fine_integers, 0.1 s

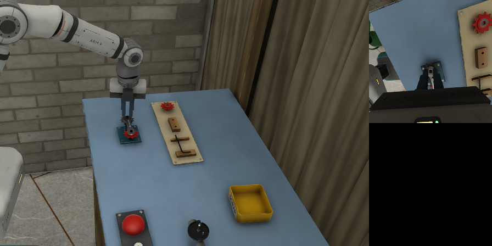R 503 248 67, 0 1 -100, 100 2 0, 12. Camera 529 -864 910, 12 78 -61, 99 -6 11
50306,24822,6695,-21970,-22390,-65,1185

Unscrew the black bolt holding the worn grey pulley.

50323,24738,6514,-26229,-17068,-57,1185
